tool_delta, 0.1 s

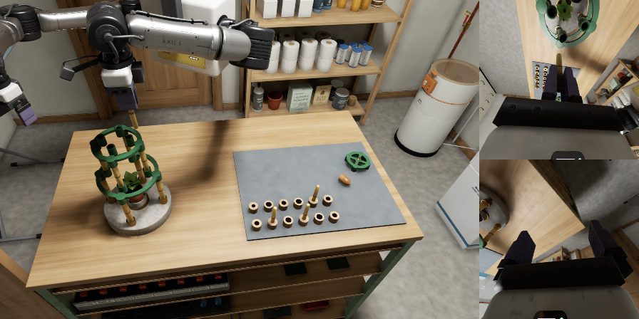R -638 601 727, 0 100 0, -92 0 40, 94. L -246 450 597, 0 100 0, -13 0 99, 11. Base. Camera 882, 2 73 68, 100 -2 0

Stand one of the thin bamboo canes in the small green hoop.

R500500500 L553508502500500500489 B500500500
